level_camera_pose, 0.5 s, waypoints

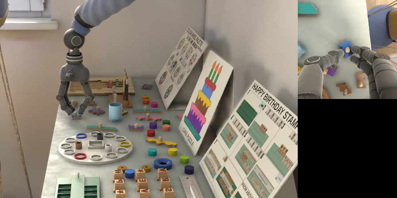R -262 614 1752, 0 100 -1, -98 0 20, 16, tips 0 -20 177, 15 19 178, -15 18 178. Camera 648, 1 31 95, 100 -2 0
R435654688500600499402500520016t500500500i500500500m500500500

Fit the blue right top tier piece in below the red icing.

R435654688500600499402500519017t500499499i500501500
